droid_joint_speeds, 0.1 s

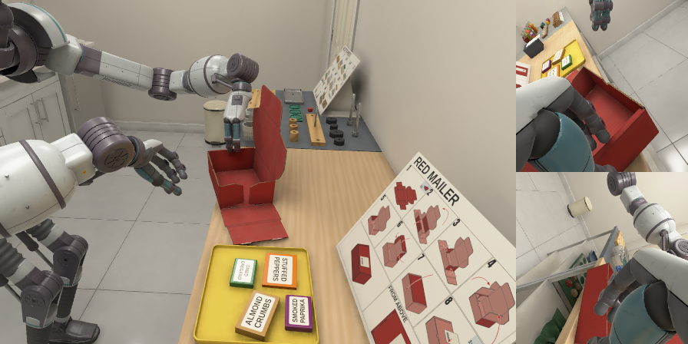R joints 56 66 -31 124 97 -50 -71, 617 -200 988, 54 23 -81, -16 97 17, 30, tips 22 33 153, 30 83 155, 6 83 155. L joints 83 39 -47 93 91 -84 -47, 731 126 956, 1 0 -100, 0 100 0, 30, tips 21 -33 153, 30 -83 155, 6 -84 155. Torso joints 442. Base. Camera 848 -1011 1460, -3 88 -47, 100 4 3

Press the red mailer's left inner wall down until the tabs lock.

[-0.02, 0.01, 0.01, 0.00, 0.02, 0.01, -0.02, 0.75, 0.000, 0.000, 0.000, 0.000, 0.000, 0.000, 0.000, 0.000, 0.000, 0.01, -0.05, -0.02, 0.00, -0.03, 0.01, 0.04, 0.75, 0.000, 0.000, 0.000, 0.000, 0.000, 0.000, 0.000, 0.000, 0.000, 0.000, 0.000, 0.000, 0.00]
